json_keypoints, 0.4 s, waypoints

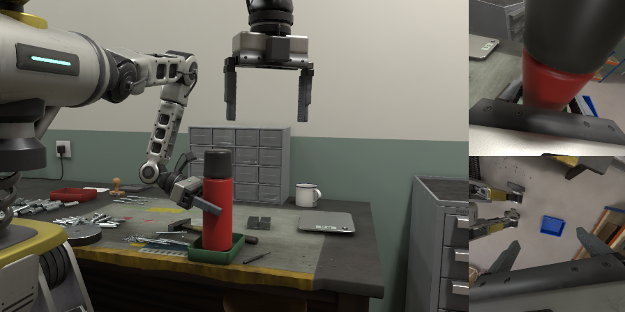R 389 155 1106, -1 -1 -100, 85 53 -2, 110. L 211 463 866, 94 -2 -35, -3 -100 0, 74. Camera 520 -464 1112, -28 95 -12, 96 29 1
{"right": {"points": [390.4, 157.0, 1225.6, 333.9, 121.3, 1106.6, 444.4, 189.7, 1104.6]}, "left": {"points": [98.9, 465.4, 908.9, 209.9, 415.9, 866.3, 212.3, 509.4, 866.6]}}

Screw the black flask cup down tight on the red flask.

{"right": {"points": [390.1, 156.8, 1225.2, 333.6, 121.0, 1106.3, 444.1, 189.5, 1104.2]}, "left": {"points": [98.9, 465.4, 907.9, 209.5, 401.1, 865.2, 212.7, 524.2, 865.6]}}
